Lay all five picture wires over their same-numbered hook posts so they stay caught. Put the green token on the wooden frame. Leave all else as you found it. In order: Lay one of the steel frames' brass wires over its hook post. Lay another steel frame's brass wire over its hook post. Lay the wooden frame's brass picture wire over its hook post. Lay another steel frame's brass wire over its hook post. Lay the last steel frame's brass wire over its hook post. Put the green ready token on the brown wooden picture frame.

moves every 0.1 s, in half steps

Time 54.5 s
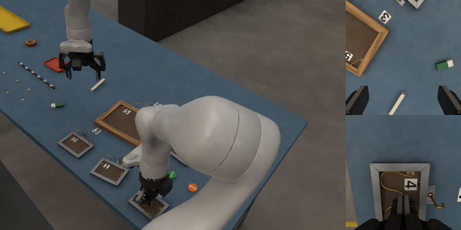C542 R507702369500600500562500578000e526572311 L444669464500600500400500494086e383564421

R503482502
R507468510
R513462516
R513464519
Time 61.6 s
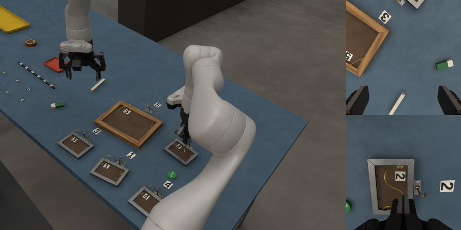C542 R535693424500600500565500576000e535601346 L444669464500600500400500494086e383564421

hold
hold
hold
hold
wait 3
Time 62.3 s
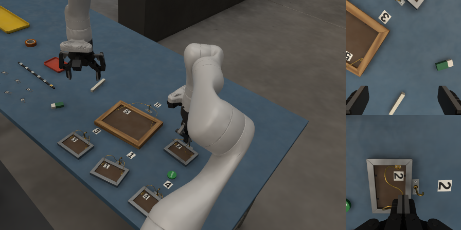C542 R535693424500600500565500576000e534602346 L444669464500600500400500494086e383564421

hold
R512500511
R524500525
R530508531499502502500
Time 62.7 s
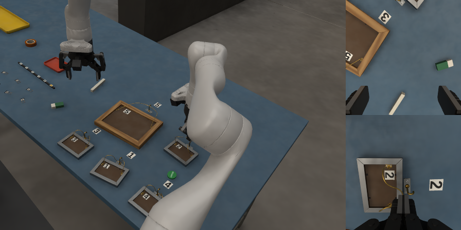C542 R538693427500600500566500576000e535604348 L444669464500600500400500494086e383564421

R527514531498500503500
R522520525496500502500
R516524519496500502500
R509528511496500502500
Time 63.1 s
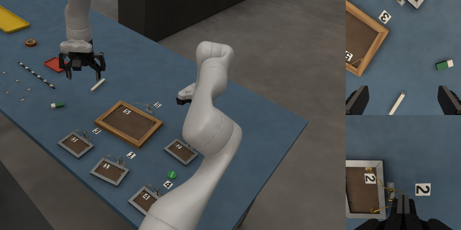C542 R543697432498600497566504575000e534615356 L444669464500600500400500494086e383564421

R508526506496500502510
R500516503499500502509
hold
hold
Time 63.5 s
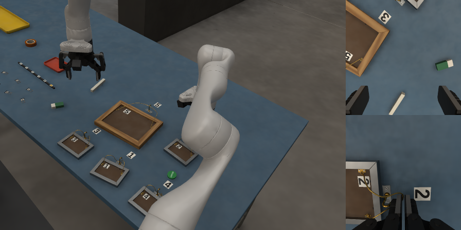C542 R543700433497600496566505575003e534619358 L444669464500600500400500494086e383564421

hold
hold
hold
hold
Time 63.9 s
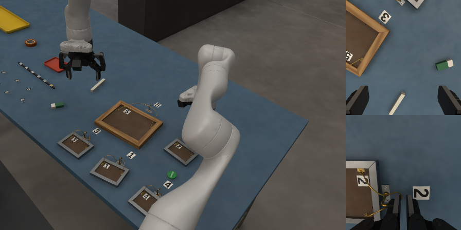C542 R543700433497600496566505575008e534619358 L444669464500600500400500494086e383564421

R503506492
R509508484
R507510476
R500510476
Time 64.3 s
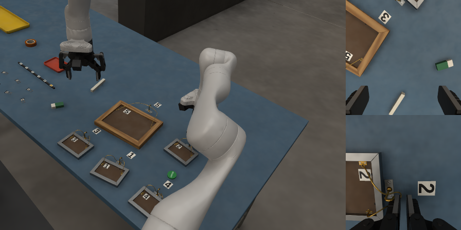C542 R544702429497600496566506575008e536616356 L444669464500600500400500494086e383564421

R493504483
R492498484
hold
R500500497
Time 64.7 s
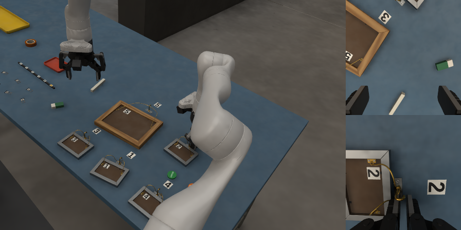C542 R543702427497600496566505575008e538612352 L444669464500600500400500494086e383564421

hold
hold
hold
R500466500501500498500
R498434496
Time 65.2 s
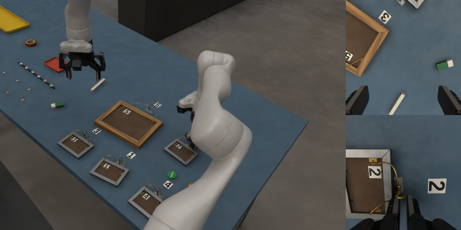C542 R543700427497600496566505575008e537612352 L444669464500600500400500494086e383564421

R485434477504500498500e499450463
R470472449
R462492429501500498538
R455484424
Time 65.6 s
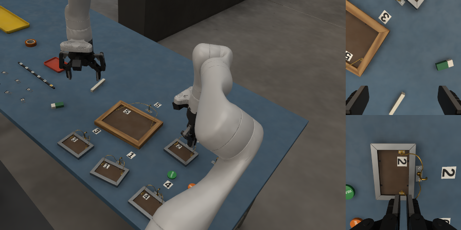C542 R538691419498600498566503575008e537598341 L444669464500600500400500494086e383564421

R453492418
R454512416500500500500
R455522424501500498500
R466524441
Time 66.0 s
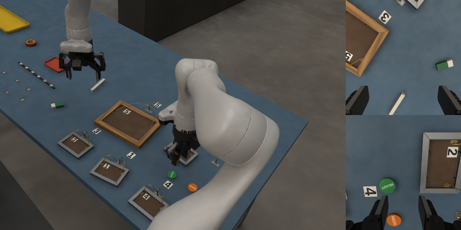C542 R527692400500600499566500575046e535585327 L444669464500600500400500494086e383564421

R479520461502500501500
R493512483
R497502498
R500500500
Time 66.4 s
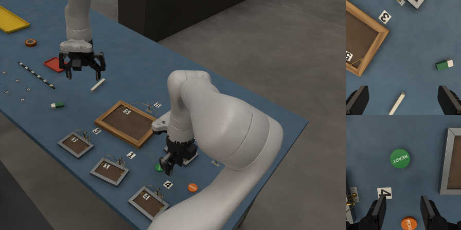C542 R524695395500600501566500575046e534582324 L444669464500600500400500494086e383564421

hold
hold
R476492517
R451486534
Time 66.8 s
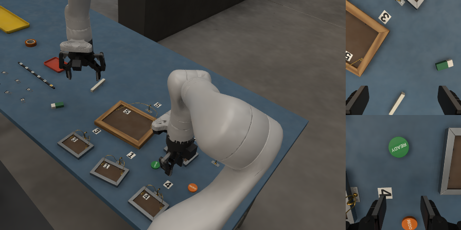C542 R523694396499600500566500575046e533583325 L444669464500600500400500494086e383564421

R441496539
R456512530
R475514519
R489502509
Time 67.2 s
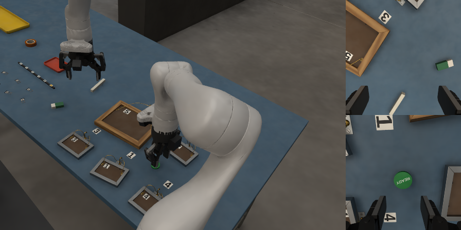C542 R513695403500600500566500575046e529585332 L444669464500600500400500494086e383564421

hold
hold
R490518507
R482536515e502520526
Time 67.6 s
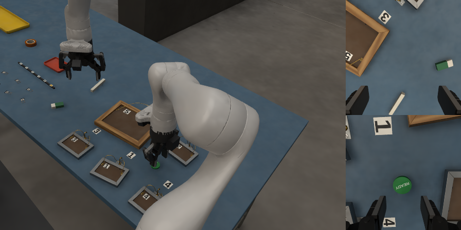C542 R512696404500600500566500575046e529585333 L444669464500600500400500494086e383564421

R482544512e502524528
R493534507e500514517
R496520502e499508509
Re500502503
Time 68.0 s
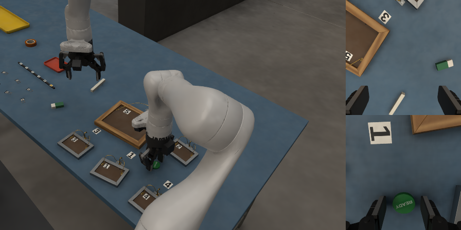C542 R509704405500600500566500575046e529589338 L444669464500600500400500494086e383564421

hold
R500498500500500500479
R500500500
hold
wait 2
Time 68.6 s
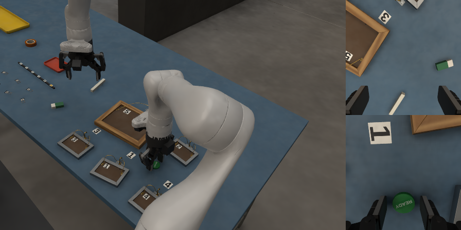C542 R509703405500600500566500575039e529589337 L444669464500600500400500494086e383564421

hold
hold
hold
R500498500500500500496
R500490500
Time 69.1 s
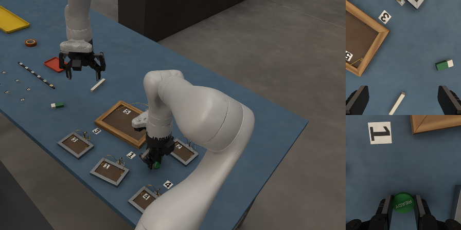C542 R509703405500600500566500575028e529589337 L444669464500600500400500494086e383564421

R499476502
R498458506
R496448509
R487454522
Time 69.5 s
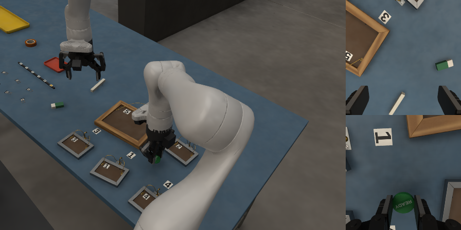C542 R509695407500600500566500575028e527587335 L444669464500600500400500494086e383564421

R481470531
R487488522498500499500
hold
hold
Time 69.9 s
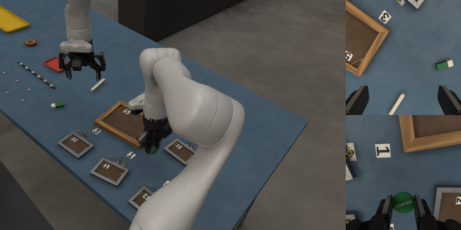C542 R506691411500600499566500575028e525588338 L444669464500600500400500494086e383564421

hold
R485498524
R470498552
R455500574
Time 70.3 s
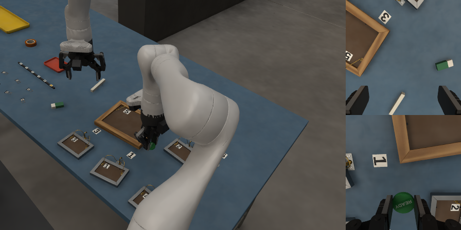C542 R503691417499600500566500575028e523591343 L444669464500600500400500494086e383564421

R454502583
R455502581
R457502575
R463504569
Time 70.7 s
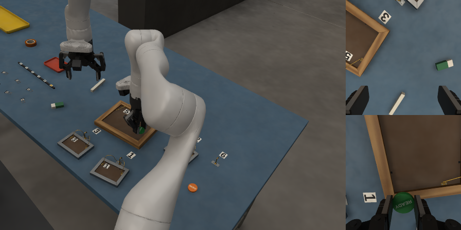C542 R494691434500600499566501575028e512603358 L444669464500600500400500494086e383564421

R466510562
R469516554
R475524546
R483540527
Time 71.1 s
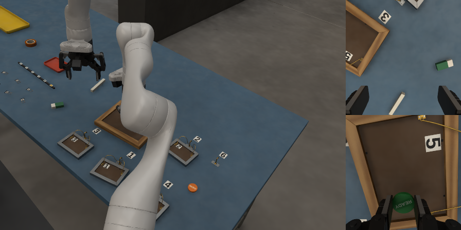C542 R487693445500600499566501575028e501618369 L444669464500600500400500494086e383564421

R494546513
R501530506
R503508502502500501516
R502500501
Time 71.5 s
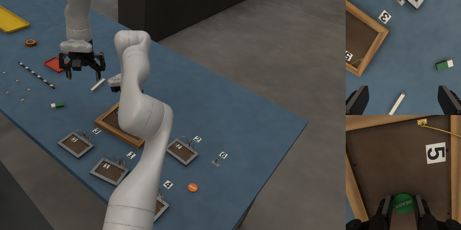C542 R486700447500600500566500575028e500621370 L444669464500600500400500494086e383564421

R498502499500500500500
hold
R500500500
hold
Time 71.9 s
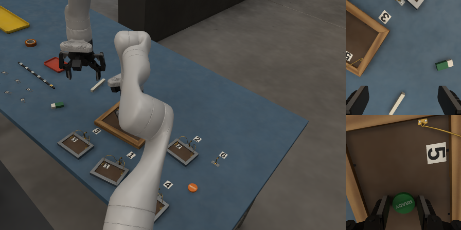C542 R486701447500600500566500575044e500620370 L444669464500600500400500494086e383564421

hold
hold
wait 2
R500472500
R501442498500500500540
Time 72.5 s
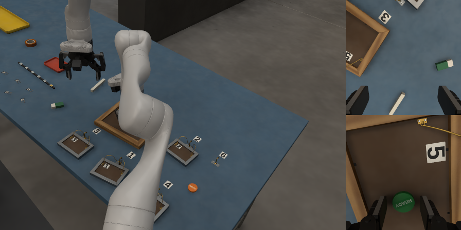C542 R486699447500600499566501575045e500621370 L444669464500600500400500494086e383564421

R504416491502500501540
R509414477500500500540
R518418461498500499540
R525422444500500500538e542428451
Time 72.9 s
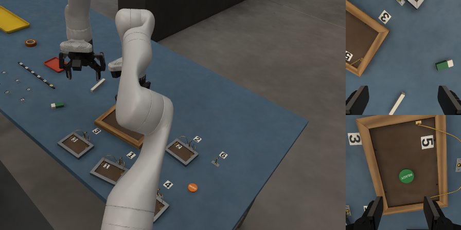C542 R488680442500600500566500576060e500611365 L444669464500600500400500494086e383564421

R534436431
R536446425
R528456429
R527464441
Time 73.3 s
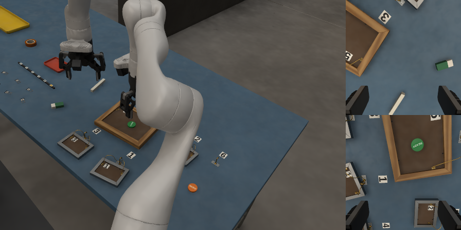C542 R495668427500600501566499575085e512593350 L444669464500600500400500494086e383564421

R515480464
hold
hold
hold
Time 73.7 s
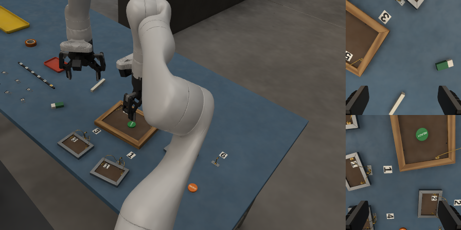C542 R497665423500600501566500575085e514590345 L444669464500600500400500494086e383564421

hold
hold
hold
R500500503
hold
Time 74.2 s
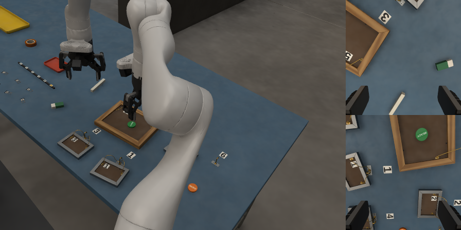C542 R497665423500600500566500575085e514590346 L444669464500600500400500494086e383564421

hold
R500500500
hold
hold
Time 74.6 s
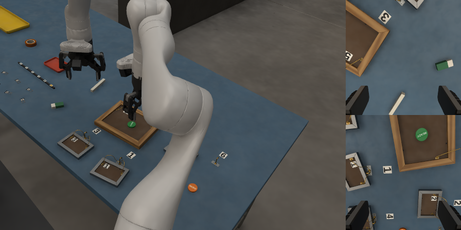C542 R497666423500600500566500575085e514590346 L444669464500600500400500494086e383564421

hold
hold
hold
hold
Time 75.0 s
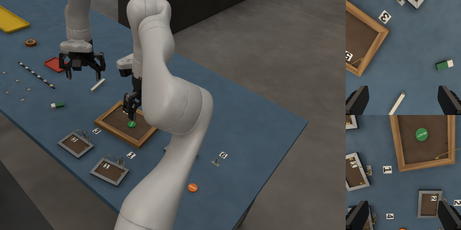C542 R497665423500600500566500575085e514590346 L444669464500600500400500494086e383564421

done
